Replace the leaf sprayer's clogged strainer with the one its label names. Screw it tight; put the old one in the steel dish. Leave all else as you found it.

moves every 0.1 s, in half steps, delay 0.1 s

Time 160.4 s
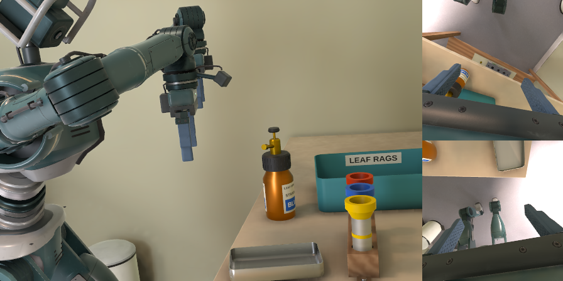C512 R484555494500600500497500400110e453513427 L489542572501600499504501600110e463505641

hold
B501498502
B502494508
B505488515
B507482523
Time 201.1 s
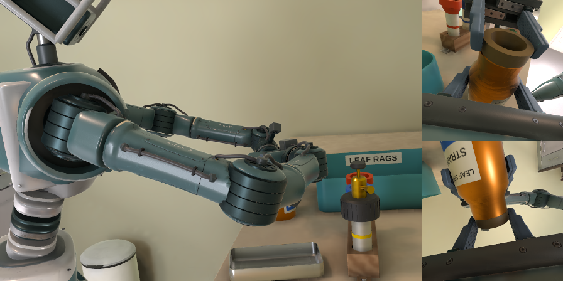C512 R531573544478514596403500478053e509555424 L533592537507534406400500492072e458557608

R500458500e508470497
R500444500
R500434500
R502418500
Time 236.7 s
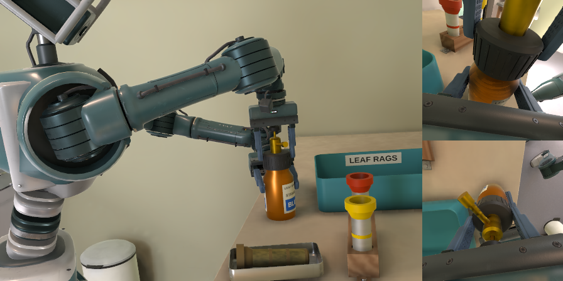C512 R532575541500600500403500524065e515513467 L533592537507534406400500493072e458557608

R500500500500604502500
R500500500500604502500e496484504
R500500500500606502500
R498500500500606502500
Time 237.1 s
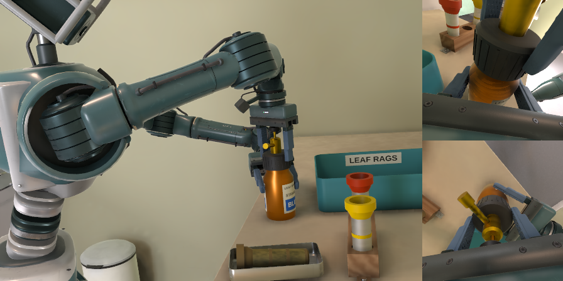C512 R532575541500600500458500591065e514510468 L533592537507534406400500493072e458557608

R498500500500604500500
R498500500500604500500
R500500500500606502500
R500500500500606502500
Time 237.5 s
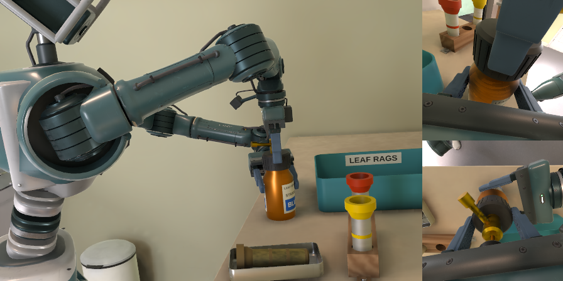C512 R532575541501600500525500597065e513507469 L533592537507534406400500493072e458557608

R500500500500604500500
R498500500500604500500
R500500498500604500500e492480505
R500500500500596500500
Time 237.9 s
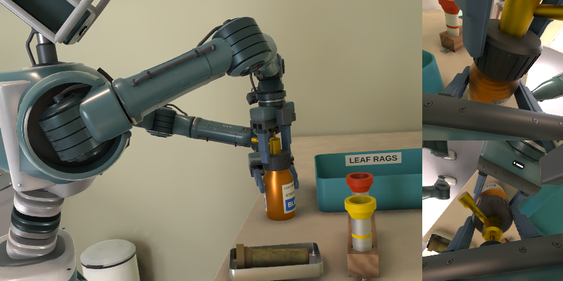C512 R532576541500600500587500550065e512503470 L533592537507534406400500493072e458557608

R500500500500580500500
R500500500500552500500
R500500498500524500500
hold
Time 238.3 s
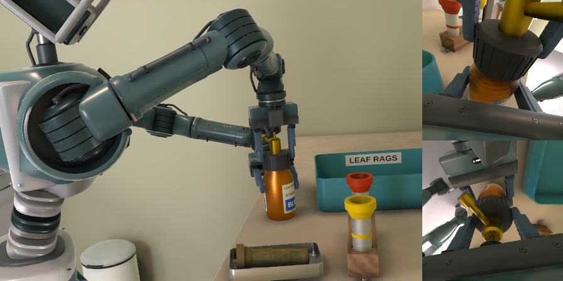C512 R532576541500600500600500502065e511501471 L533592537507534406400500493072e458557608

hold
R500500500500500500519
hold
hold
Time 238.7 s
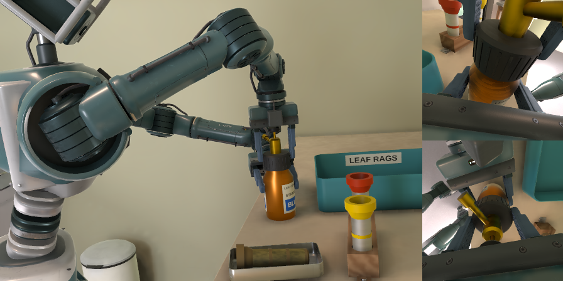C512 R532576541500600500600500501072e511501470 L533592537507534406400500493072e458557608

hold
R500498500
R500486500
R500470500
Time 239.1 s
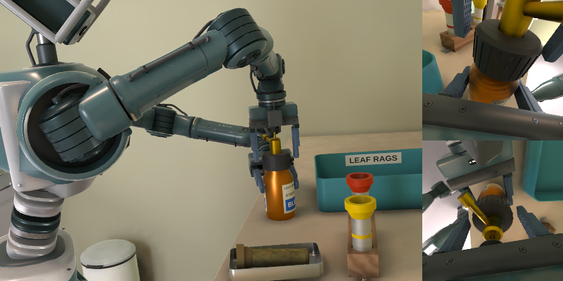C512 R532574541500600500600500501084e511501470 L533592537507534406400500493072e458557608

R500452500500496500500
R500438500500488500500
R500440500500478500500
R500454500500464500500
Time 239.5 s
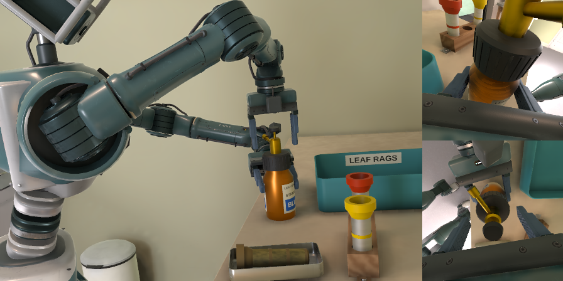C512 R532564541500600500600500508084e509496469 L533592537507534406400500493072e458557608

R502476500500436500500
R500494500500410500500
R500502500500398500500
R500500500500396500500
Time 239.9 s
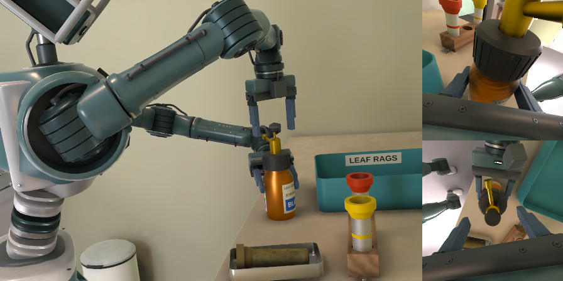C512 R532559541500600500581500558084e510498468 L533592537507534406400500493072e458557608

R500500500500396500500
R500500500500396500500
R500500500500396500500e504510498
R500500500502396500500
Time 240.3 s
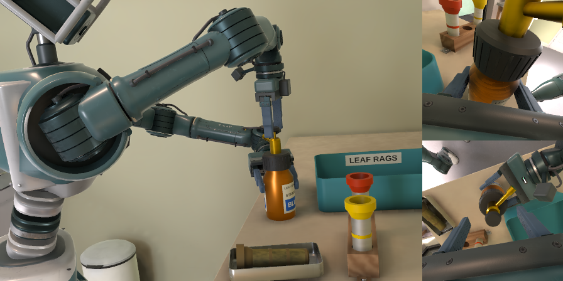C512 R532559541500600500516500599084e512502468 L533592537507534406400500493072e458557608

R500500500502396500500
R500502500500396498500
R500500502500396498500
R500500500500396500500
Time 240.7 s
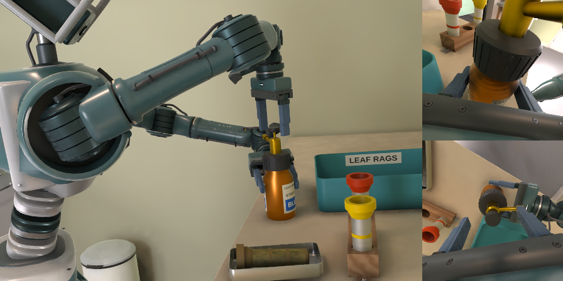C512 R532559541500600500441500581084e513505467 L533592537507534406400500493072e458557608

R502500500500396500500
R500500500500396500500
R500500500500396500500e502506500
R500502500500402500500
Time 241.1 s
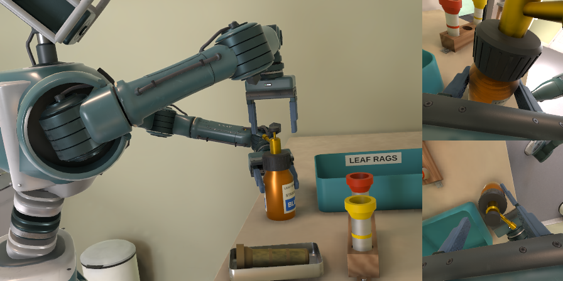C512 R532559541500600500401500514084e514507467 L533592537507534406400500493072e458557608

R500510500500426500500
R500522500500452500500
R500540500500472500500
R500556500500484500500
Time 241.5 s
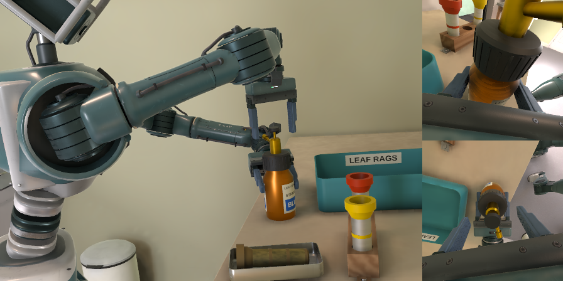C512 R532563541500600500406500465084e515511467 L533592537507534406400500493072e458557608

R498556500
R500546500
R500532500
R500520500
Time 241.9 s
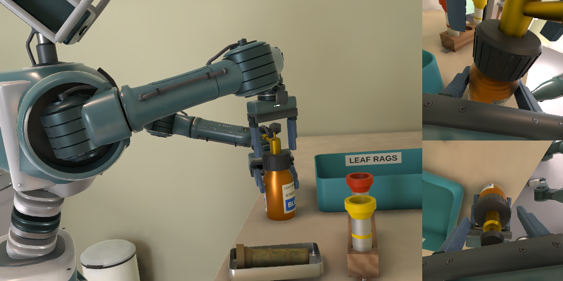C512 R532574541500600500408500461084e516516467 L533592537507534406400500493072e458557608

R500508500
hold
hold
R500500500500500500460
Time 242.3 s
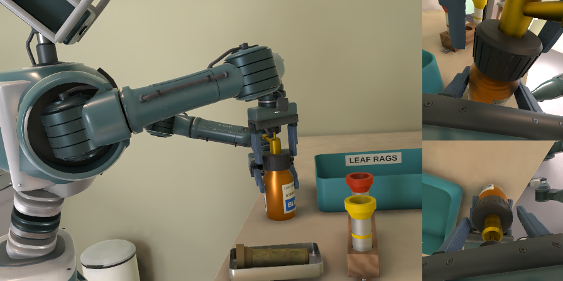C512 R532576541500600500408500461084e516517467 L533592537507534406400500493072e458557608

R500500500500500500460
R500500500500500500460
R500500500500500500460
R500500500500500500490
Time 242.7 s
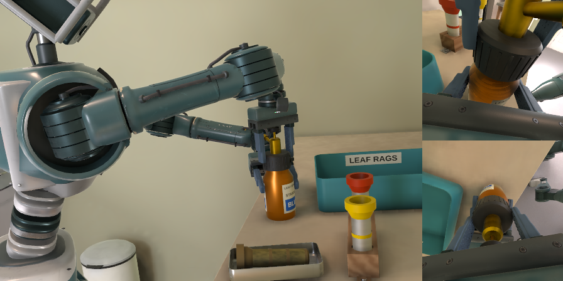C512 R532576541500600500408500461066e516517467 L533592537507534406400500493072e458557608

R500500500500500500490
R500500500500514500490
R500500500500538500500
R500500500500562500500
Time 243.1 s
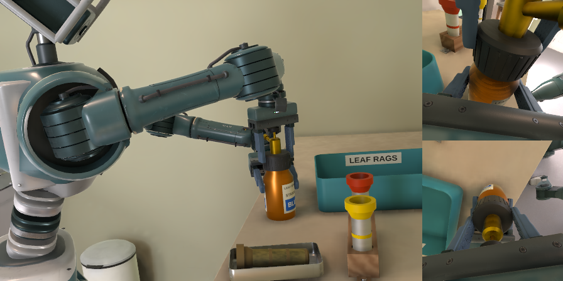C512 R532576541500600500404500473065e516516467 L533592537507534406400500493072e458557608

R500500500500582500500
R500500500500594500500
R500500500500598500500e496484500
R500500500500598500500
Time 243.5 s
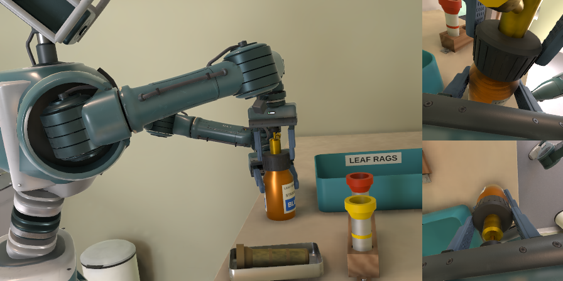C512 R532576541500600500408500539065e516514467 L533592537507534406400500493072e458557608

R500500500500598500500
R500500500500590500500
R500500500500574500500
R500500500500558500500
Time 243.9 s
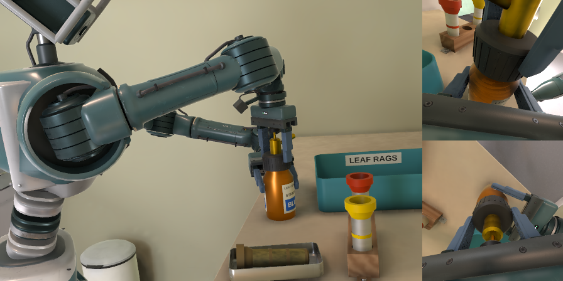C512 R532576541500600500451500587065e515513468 L533592537507534406400500493072e458557608

R500500500500546500500
R500500500500540500500
R500500500500538500500
R500500500500528500500
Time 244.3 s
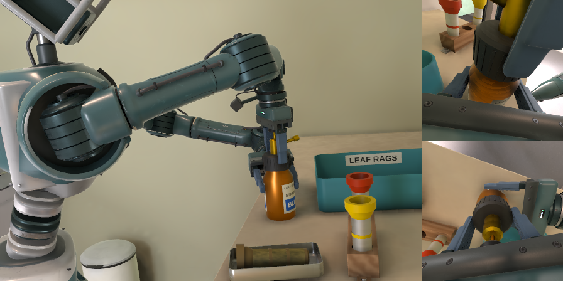C512 R532576541500600500481500598065e515512468 L533592537507534406400500493072e458557608

hold
R500500500500504500500
hold
hold
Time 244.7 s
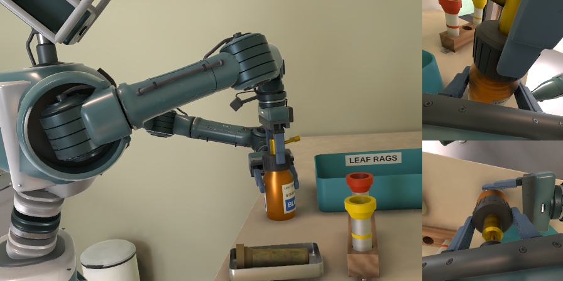C512 R532576541500600500487500599065e515512468 L533592537507534406400500493072e458557608

R500500500500518500500
R500500500500536500500
R500500500500544500500
R500500500500544500500
